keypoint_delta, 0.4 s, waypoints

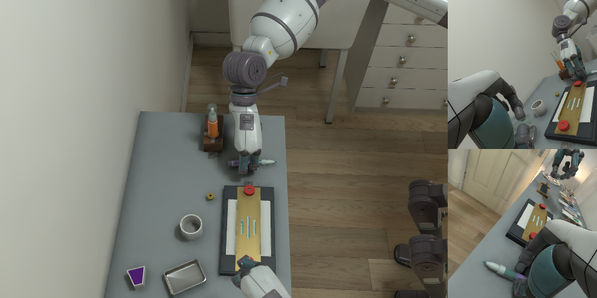R 67 1033 708, 0 100 -1, -4 -1 -100, 11, tips 21 40 154, 30 71 154, 6 72 155. L 47 926 330, -29 88 38, 54 48 -70, 0, tips 28 -42 133, 30 -70 135, 9 -56 78. Base. Camera 1054, 0 81 59, 100 0 0

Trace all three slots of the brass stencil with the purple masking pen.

R500501500499500489500501511t501513497i499493498m500496498 L500500500497498503502503497t503480488i500516491m500500500 B500500500
